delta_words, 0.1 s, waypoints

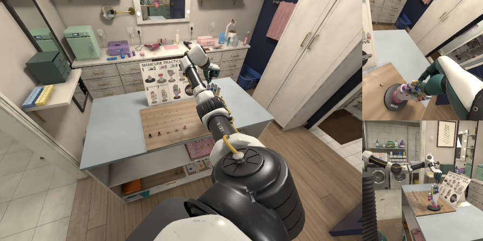R 179 431 739, 15 99 1, 76 -12 63, 0, tips 17 41 124, 17 53 126, 7 45 63, -10 43 56, -22 42 51. Base. Head -48 46. Camera 677, 1 73 68, 100 -1 0

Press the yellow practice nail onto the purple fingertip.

R right 1 up 10 near 1 tipaway 0t503509497i502489496m500500500r500500500l501499500 B500500500 E501500
